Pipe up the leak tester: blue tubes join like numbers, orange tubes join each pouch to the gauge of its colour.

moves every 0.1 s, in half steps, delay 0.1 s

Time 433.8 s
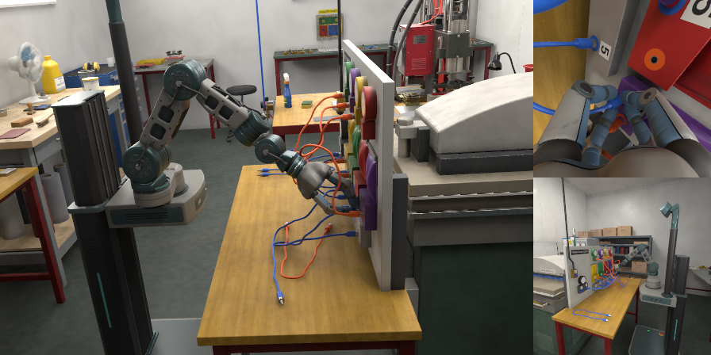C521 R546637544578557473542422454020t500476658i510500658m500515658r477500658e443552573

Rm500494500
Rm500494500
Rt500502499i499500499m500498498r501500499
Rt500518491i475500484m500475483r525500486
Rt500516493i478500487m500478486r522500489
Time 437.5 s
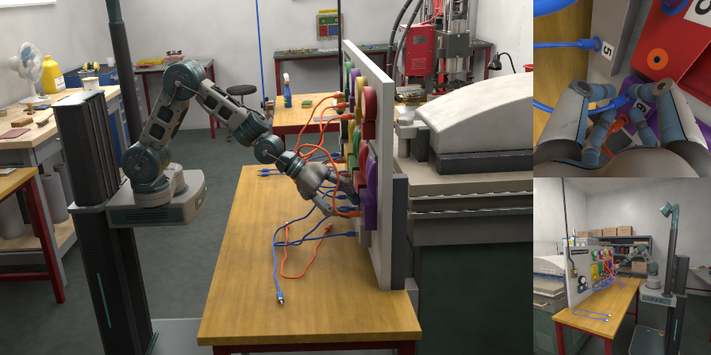C521 R545638544577558474542422453037t500473658i527500657m500529657r474500658e442552573

R502498499i499500500m500503502
R502498499m500502502
R502498499
Rt500506500i495500500m500497501r505500500
Rm500494500
Rt500506500i495500500m500493499r505500500
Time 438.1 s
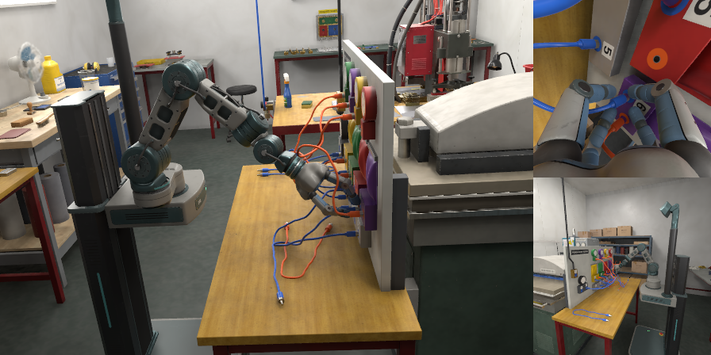C521 R544637544577558474542422453033t500476658i524500657m500528658r475500658e442551573

Rt500501499i495500500m500493499r506500500
Ri495500500m500493499r501500500
Ri495500500m500494500
Ri495500500m500495500
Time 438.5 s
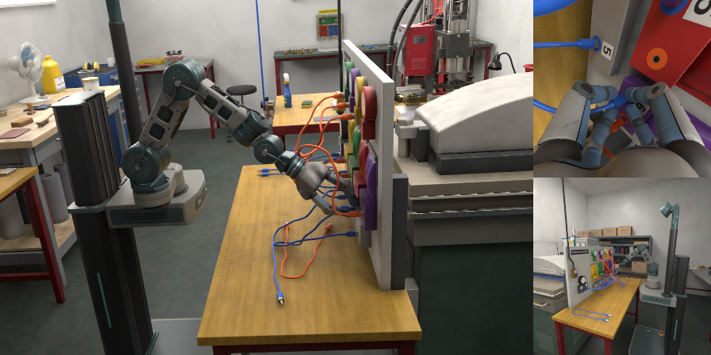C521 R545637544577558474542422453023t500477658i518500658m500519657r478500658e442551573

Ri495500500m500495500r500500499
Ri495500500m500495500
Ri495500500m500495500
Ri495500500m500495500
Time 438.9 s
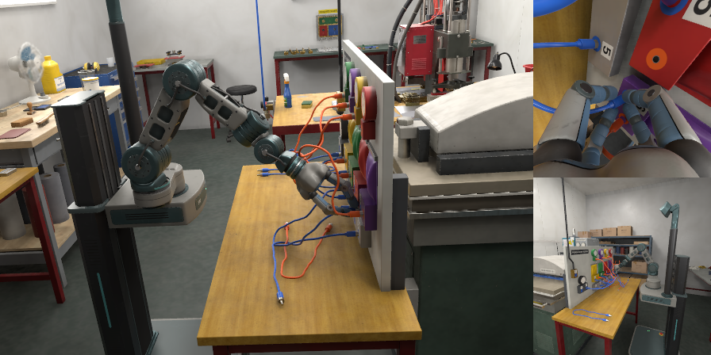C521 R545637544577558474542422453018t500477658i513500658m500514658r477500658e442551573

Ri494500500m500499500
Rt500508496i487500493m500487493r513500494
Rt500525486i465500473m500465473r536500477
Rt500537474i451500448m500450450r552500455
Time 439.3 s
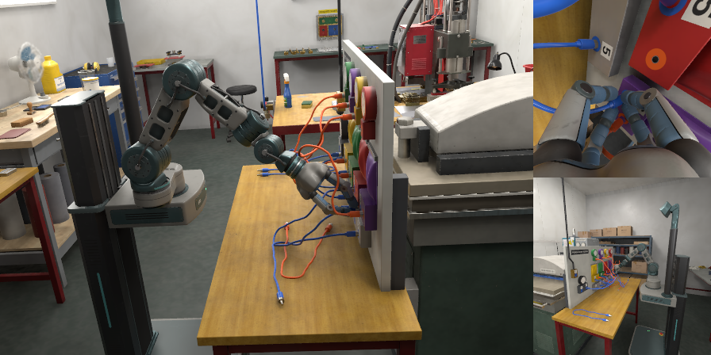C521 R545637544577558474542422453013t500479657i510500658m500511657r478500657e442551573

R497500499500500500500t500536473i451500445m500451447r552500451
Ri452500446
Rt500536472i451500443m500451445r552500448
hold
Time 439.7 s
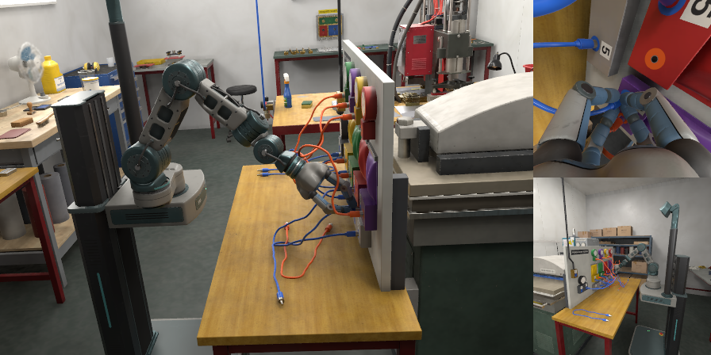C521 R545637544578557474541422453008t500482655i508500657m500509656r480500657e442551573

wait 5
R499502498
R499500498
R503500497
R508500498
R511502496
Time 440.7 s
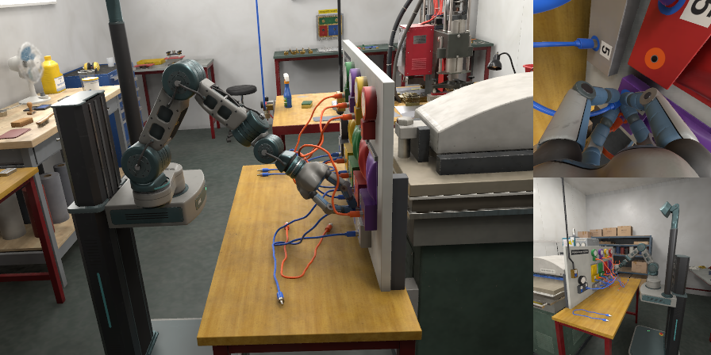C521 R545637544578557474542422453008t500482655i508500656m500509656r480500657e442551573

R514502498
R518502497
R522504495
R524504497
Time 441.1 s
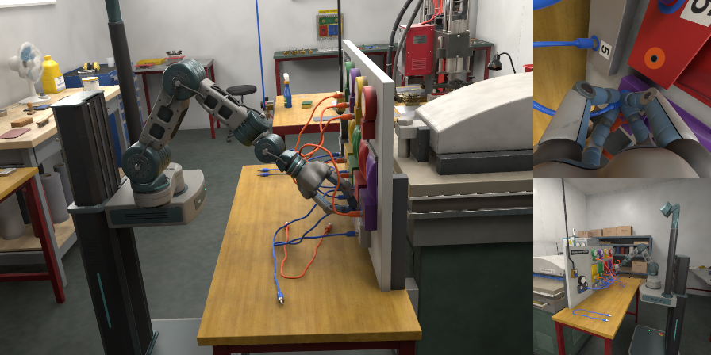C521 R545637544577558474542422453007t500482655i508500656m500509656r480500657e443552573

R526504496e514514498
R530506497
R528508495
R526506496
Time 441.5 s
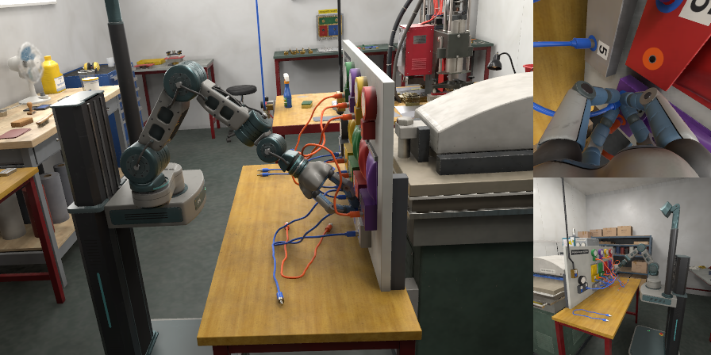C521 R547637544577558473542422453007t500482655i507500656m500509656r480500657e443553573

hold
hold
R514506498
R503504497
R497504499
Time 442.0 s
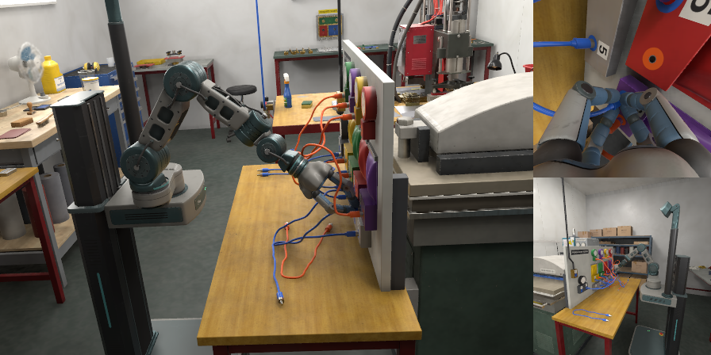C521 R546637544577557473542422453007t500482655i508500656m500509656r480500657e443553573

R496504499
R496504499
hold
R496504499
hold
R500500500500500500500
hold
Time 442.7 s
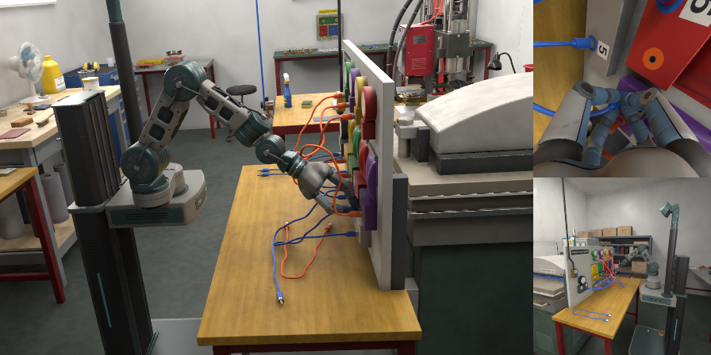C521 R546637544578557474541422454007t500482655i508500656m500509656r480500657e443552573

hold
hold
R500500500500500500500
hold
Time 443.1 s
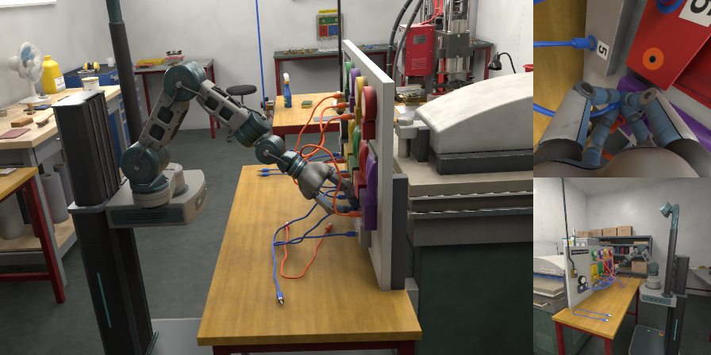C521 R546637544578556474541421454007t500482655i508500656m500509656r480500657e443552573

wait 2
Rt500535473
Rt500531478i456500453m500456454r549500456
Rt500517491i476500479m500476480r531500480
Rt500500501i505500497m500505498r506500497
Rt500495503i515500501m500514502r497500501
Rt500495503m500516503
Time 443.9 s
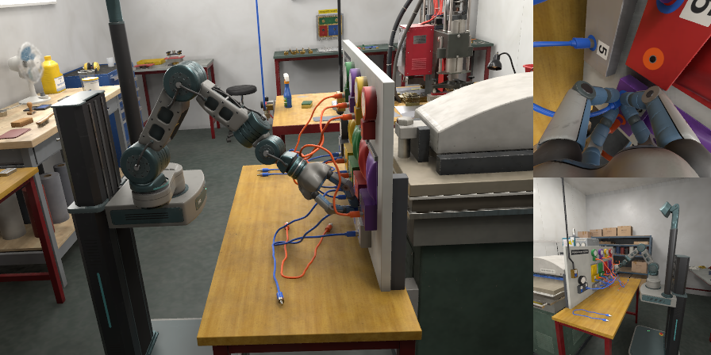C521 R546637544579556474541421454011t500481656i510500655m500511654r479500657e443552573

Rt500496502i510500503m500515503
R490500501501500502500t500492501i510500502m500517502r494500500
R475496501501500504500t500495500i510500502m500516502
R448494502499500504500i507500501m500514502r496500500
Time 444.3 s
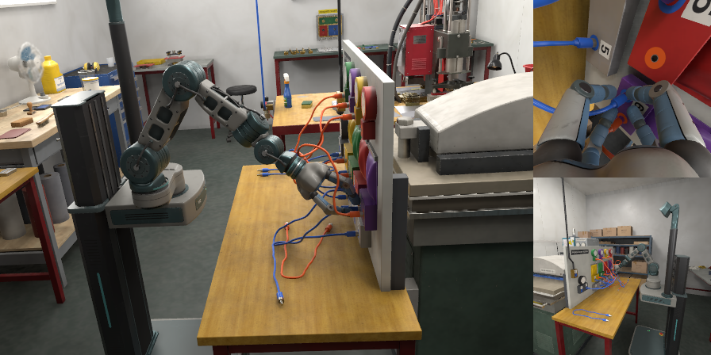C521 R544637544578557474542422453039t500472658i525500658m500530658r474500658e440551573

R423494503497502505500t500500499i503500500
R405492504497502505500t500494499i507500499m500511499r493500499
R390492505498502507500m500508499r493500500
R380494504498504507500t500494500
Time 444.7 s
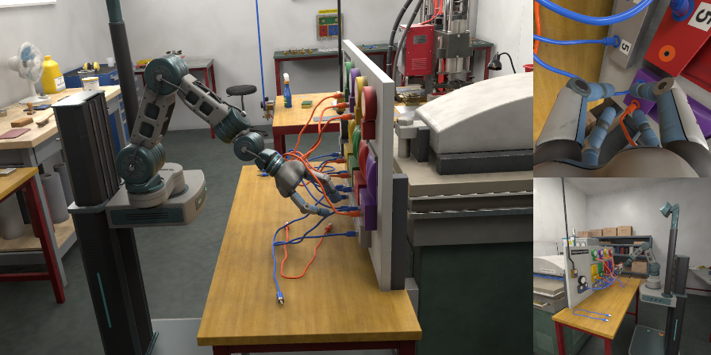C521 R528636545576559472543422454051t500470657i530500658m500540658r470500657e431547574

R378494505496504508500m500501499
R379496502499506509500m500499499e393488521
R377500496503512510500m500497500e391496526
R383506486511522507500m500496500e409500530
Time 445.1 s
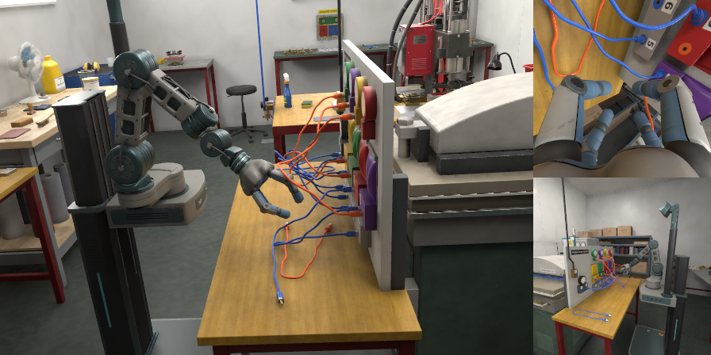C521 R502635545571563468546424453058t500466657i535500657m500542657r466500658e410543577

R402518474518534505500m500494501e439500525
R433526460526546502500m500494500
R466532452527552500500
R491536444526556496500
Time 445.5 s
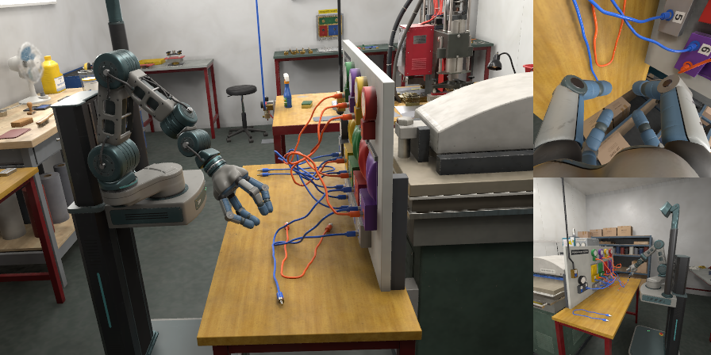C521 R483639539560570460532434433052t500465657i535500657m500536657r466500658e396543582

R499538442524558495500m500499500
R500538439519560494500
R501542435513560494500
R503544436508560493500
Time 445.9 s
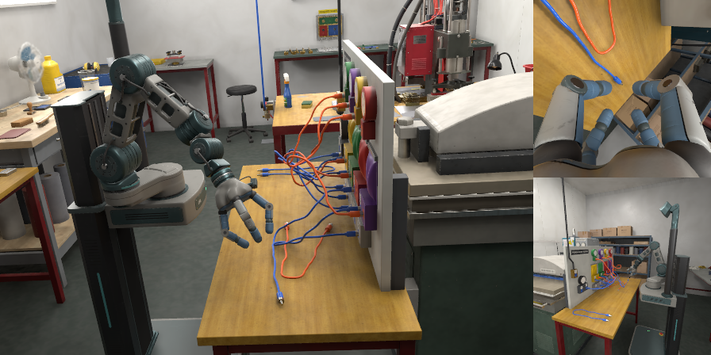C521 R483647526543575450497446416051t500465657i535500657m500535657r466500658e407546578

R503542442505560494500
R505538455500560494500
R509532468497558490500
R511524482493552490500
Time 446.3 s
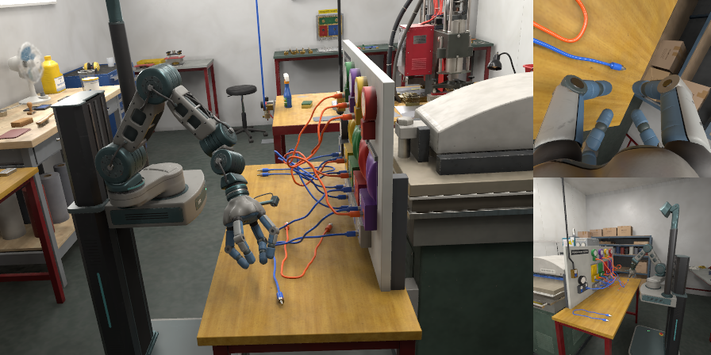C521 R483656513519575436454450427051t500465657i535500657m500535657r466500658e429555574

R510518493493544490500
R510512497493532492500
R506508498494522495500
R504506499495514497500
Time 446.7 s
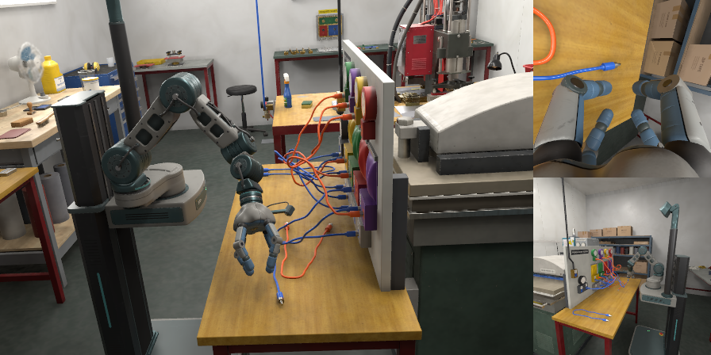C521 R484659512507571430436450442050t500465657i535500657m500535657r466500658e438560575

R503502501
hold
hold
R501500497t500501500r501500500
